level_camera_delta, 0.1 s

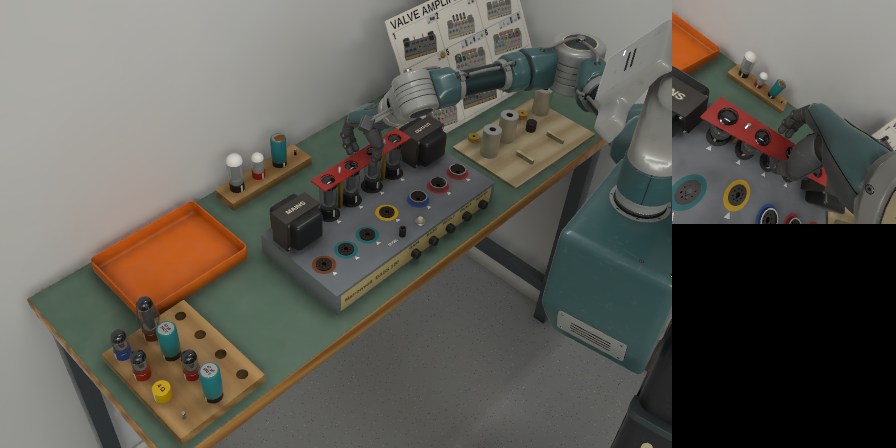R 52 1012 1222, -2 100 0, -68 -2 73, 42, tips 15 18 124, 23 75 125, 7 75 125, -10 43 56, -22 42 51. Base. Camera 1175, 0 70 71, 100 0 0

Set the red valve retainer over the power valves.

R507481506500500500510t500495500i500506500m500506500r500499502l500499502 B500500500
